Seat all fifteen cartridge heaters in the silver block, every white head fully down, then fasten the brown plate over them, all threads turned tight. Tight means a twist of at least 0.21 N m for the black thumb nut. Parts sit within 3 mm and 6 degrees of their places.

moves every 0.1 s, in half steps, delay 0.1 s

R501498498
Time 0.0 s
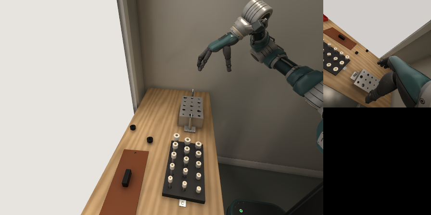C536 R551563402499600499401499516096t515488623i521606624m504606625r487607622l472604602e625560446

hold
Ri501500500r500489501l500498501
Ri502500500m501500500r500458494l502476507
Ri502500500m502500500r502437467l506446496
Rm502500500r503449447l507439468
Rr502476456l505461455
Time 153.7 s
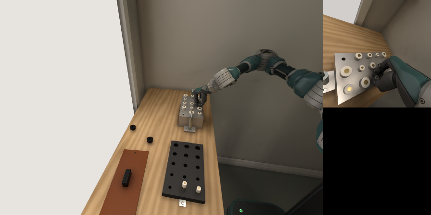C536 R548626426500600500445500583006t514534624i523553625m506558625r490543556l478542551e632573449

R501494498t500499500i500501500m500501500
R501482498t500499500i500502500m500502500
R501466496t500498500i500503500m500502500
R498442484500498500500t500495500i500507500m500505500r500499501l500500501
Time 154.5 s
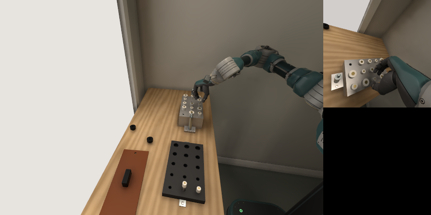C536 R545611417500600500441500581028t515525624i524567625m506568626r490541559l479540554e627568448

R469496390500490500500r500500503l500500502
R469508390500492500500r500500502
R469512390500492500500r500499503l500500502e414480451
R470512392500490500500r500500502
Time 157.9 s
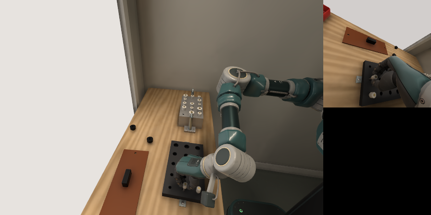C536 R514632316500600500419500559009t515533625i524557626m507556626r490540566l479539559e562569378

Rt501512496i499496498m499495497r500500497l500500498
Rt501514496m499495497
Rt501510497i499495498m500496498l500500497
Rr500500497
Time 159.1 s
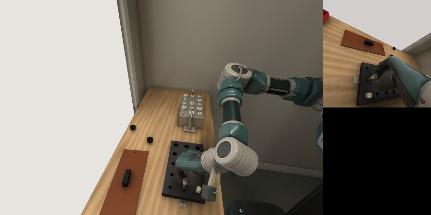C536 R514624318500600500420500560006t515534624i524557625m506554625r490541557l479541552e563565380

R512470580500508500500r500501499l500501499
R512474601500510500500i498492497
R511476607500510500500m500496498r500501499
R514478608502512499500r499501499
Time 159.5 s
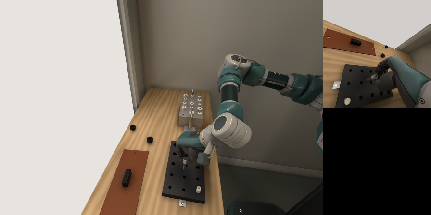C536 R516619335500600500424500565006t516535624i524557625m506554625r490542557l478542551e567562392

R514480608502512499500t500512496r499502499
R513480606499514498500
R513480606500514500500
R513478606502514499500
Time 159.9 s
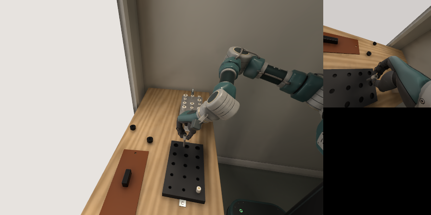C536 R519614362500600499431500572006t515535624i524557625m506554625r490543556l478542551e579560415

R513478606502514499500
R513478606500514500500
R514478608500512500500
R513480606502510499500
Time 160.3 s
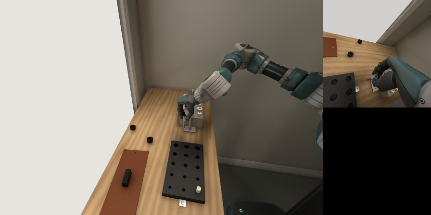C536 R521610383500600499438500578006t515535624i524557625m506554625r490543556l478542551e589559425

R512480603502510499500
R510484589500508500500
R510492572500506500500
R507504546502506499500
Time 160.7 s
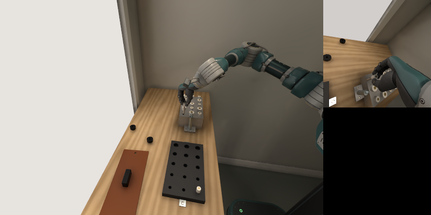C536 R524607406500600499443501582006t515535624i524557625m506554625r490543556l478542551e603561437

R505514524
R502522508
R502522499
R503512497501502502500
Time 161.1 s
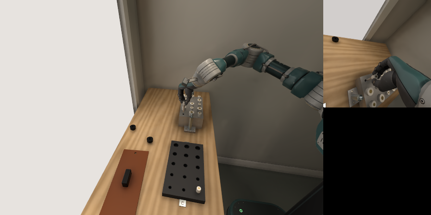C536 R524611410501600500445500583006t515535624i524557625m506554625r490543556l478542551e605563438

hold
hold
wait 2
R502500499
R502506501
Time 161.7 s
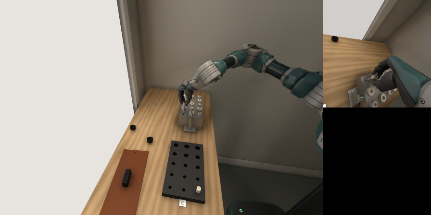C536 R524612410500600500445500584006t515535624i524557625m506554625r490543556l478542551e605563438

R502510501i498491497
R502510499
R501508498
R503508495
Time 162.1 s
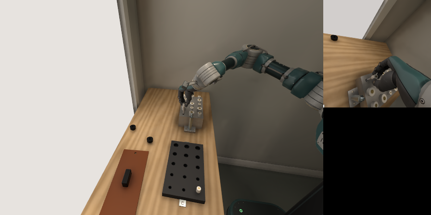C536 R524614411500600500445500584006t515535624i524557626m506554625r490543556l478542551e605564439

R503510495
R501510498
R501510498
R501510498
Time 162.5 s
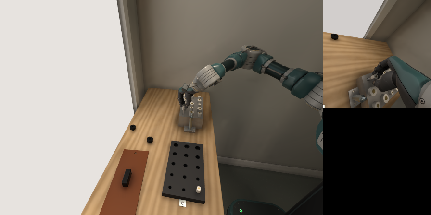C536 R524616410500600500445500584006t515535624i524557626m506554625r490543556l478542551e605565439

R503510495
R503510495
R503510497
R501510498
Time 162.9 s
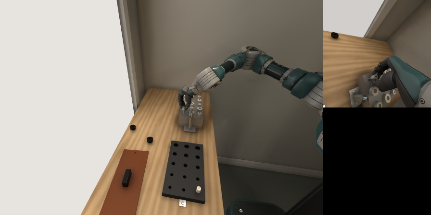C536 R524619410500600500445500584006t515535624i524557626m506554625r490543556l478542551e604566439

R501510498
R501510498
R501510498
R503510497
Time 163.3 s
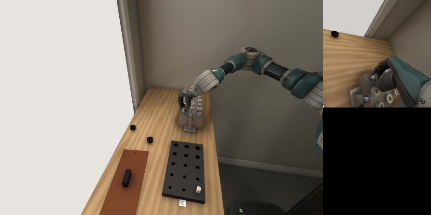C536 R524621410500600500445500584006t515535624i524557626m506554625r490543556l478542551e604567439

R503510497
R501510498
R501510498e500498500
R501508498
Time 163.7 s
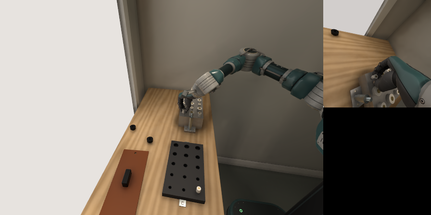C536 R524624410500600500445500584006t515535624i524557626m506554625r490543556l478542551e604568439

R501508498t501511497i498490496m500497499
R503510497
R503508497
hold
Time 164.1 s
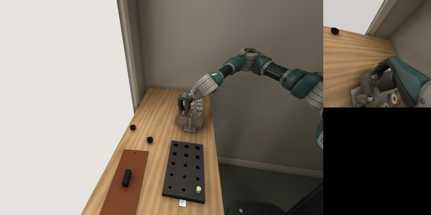C536 R524626410500600500445500584006t515535624i524557625m506554625r490543556l478542551e604568439

Rt501510497i498492497m500497499
Rt501508497i498493497m500498499
Rt501510497i498492497m500497499
R501498498t501505499i499496499m500499500
Rt500500501i500499500m500499500
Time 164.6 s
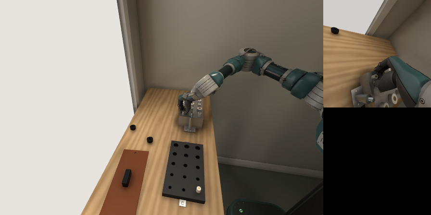C536 R524626410500600500445500584006t515535624i524557625m506555625r490543556l478542551e604568439

R501496496t500499500i500501500m500501500
R501496498t500498500i500501500m500502500
R501488498t500498499i500502499m500503499
R501476498t500497500i500502500m500503500
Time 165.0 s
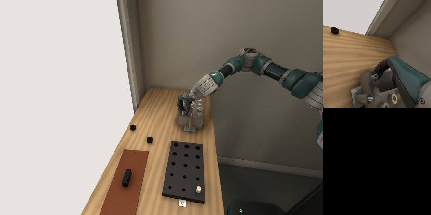C536 R524626410500600500445500584009t515533624i525559626m506556626r490543556l478542551e604568439

R502458491500498500500t500492500i499508500m500511500r500498504l500499502
R501438481500494500500i499509500m500511500r500499503l501498505
R503434458500492500500t500495500r500498507l500499504
R502448427500488500500r500500504
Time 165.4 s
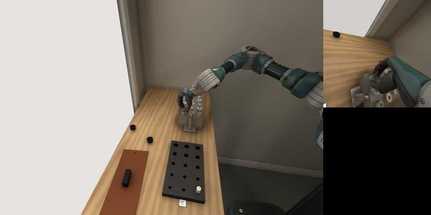C536 R524617409500600500444500583024t515526624i524566626m506566626r490542558l478540553e604565438

R502472404500488500500r500500504l500500502
R503494393502490499500r500500502
R505508391500490500500r500500502e446488455
R505516391500488500500r500500502l500500502
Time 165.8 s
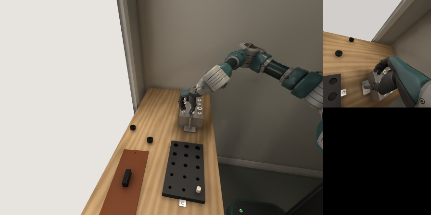C536 R524610390500600500437499578029t515525624i524569625m506569625r490541563l478540557e596561432

R505518393500488500500
R505520393499488498500r500499501
R505520393500490500500r500499501l501500501
R503520391498490501500
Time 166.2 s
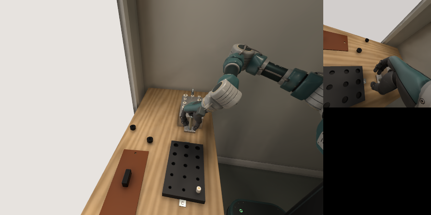C536 R525614367500600501431500572029t515525624i524569625m506569625r490541565l478540559e583560420

R503520391498488501500l501499501
R505520393500488500500
R505520393500490500500
R505520393500490500500
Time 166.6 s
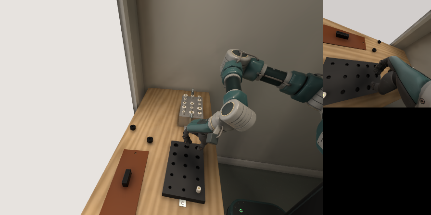C536 R525619344500600500425500566029t515525624i524569625m506569625r490540566l479539560e572561404

R504520397500492500500
R504520403498494501500
R503520420498494501500
R503520443501494502500
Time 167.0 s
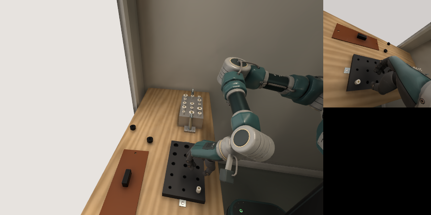C536 R526624319501600500421500561029t515525624i524569625m506569625r490540566l479539560e564565382

R503520466501496502500
R502520485
R501516498
hold
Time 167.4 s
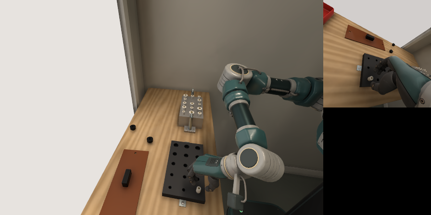C536 R526629313500600500420500559029t515525624i524569625m506569625r490540566l479539560e563567378

hold
hold
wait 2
R502506499t500505500i500495500m500495500
R502514499
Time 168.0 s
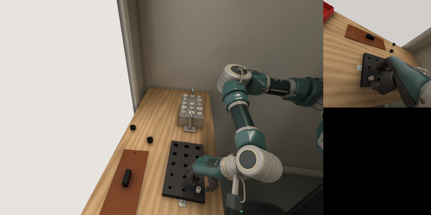C536 R526629313500600500419500559029t515525624i524569625m506569625r490540566l479539560e563567378

R502524499t500505500i500495500m500495500
R502530499t500504500i500495500m500495500
R502526499t500504500i500495500m500495500
R501516498t500504500i500495500m500495500
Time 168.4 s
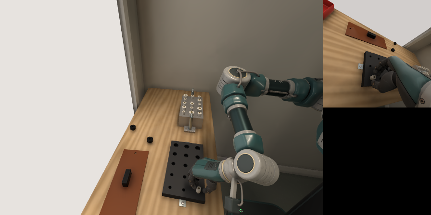C536 R526634314500600500419500559017t515530624i524563625m506563625r490540566l479539560e562570378

Rt500504500i500495500m500494500
R501502498t500504500i500495500m500495500
Rt500501500i500498500m500499500
Rt500506498i499498499m500498498r500500499l500500499
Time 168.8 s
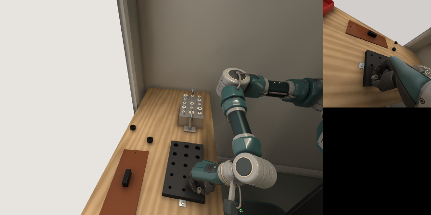C536 R526636314500600500420500559009t515533625i524558626m507557626r490540566l479539560e562571378

Rt501511496i499496498m499496497r500500497l500500497
Rt501514496i498494498m499494497l501500497
Rt501512496r500500497
Rt501510497r500500497l501501497
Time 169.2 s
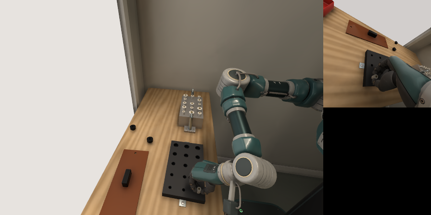C536 R526636314500600500420500559006t515536624i524558626m506557625r490540563l479539557e562571377

Rt501507498i499494498m500496499
R502498499r500500497
R502494499r500500497l500500498
R502482499m500496498l500500498
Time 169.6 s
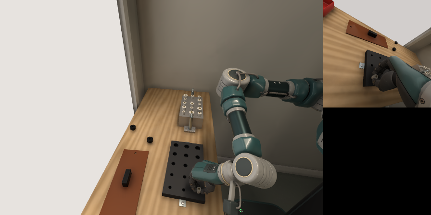C536 R526636314500600500419500559007t515535624i524558626m506557625r490540561l479540555e562571378

R502470499r500501497l500500498
R503454503
R503440512500502500500
R505432540500506500500r500501499l500501499
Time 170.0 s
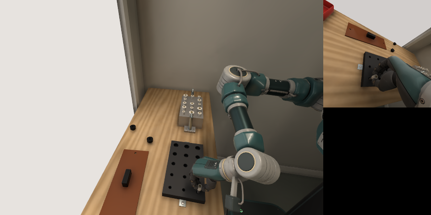C536 R526630314500600500419500559007t515535624i524557626m506556625r490541557l479540552e563567378

R509434568500508500500
R513446590500508500500e531456583
R513460600499506498500r499501499l500501499e541452586
R513472604501506498500e546464589
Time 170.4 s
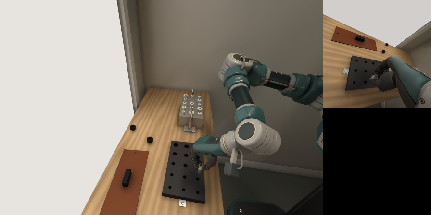C536 R528617327500600500422500563007t515535624i524557626m506556625r490541557l478541551e567559391

R515478606502508499500
R515480604500508500500
R515478604500508500500
R515478604502508499500
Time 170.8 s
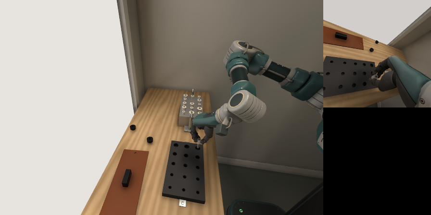C536 R530611351500600499426500567007t515535624i524557626m506556625r490542556l478542551e578553411

R515480604502508499500
R513480604502510499500
R513480604502510499500
R515480604500508500500
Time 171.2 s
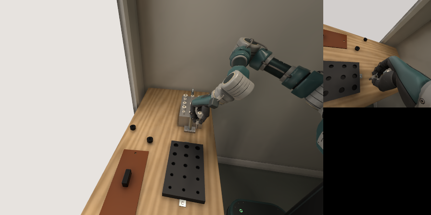C536 R533607374500600500430500572007t515535624i524557626m506556625r490542556l478542551e592554427

R515480604500508500500
R515478604502510499500
R513478604502510499500t500509497i499494497r500501500
R513480604502508499500
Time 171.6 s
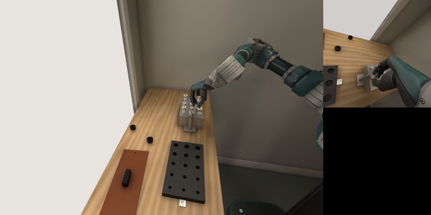C536 R536603397500600500435500576007t515535624i524557626m506556625r490542556l478542551e608557439

R515482604500506500500i499494498e571514530
R515490604501508502500t501508498i499495499m500497499
R514502602502508501500t501509498
R513528592502508499500t501510497i498494498m500496498
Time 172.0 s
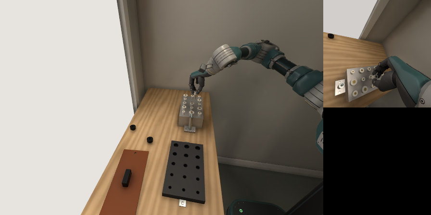C536 R539600421500600499440500580007t514535624i524557625m506557625r490543556l478542550e623561446

R511550578500508500500t501509497
R507560548500508500500t501508497i499495498m500496498
R505560519
R502546501
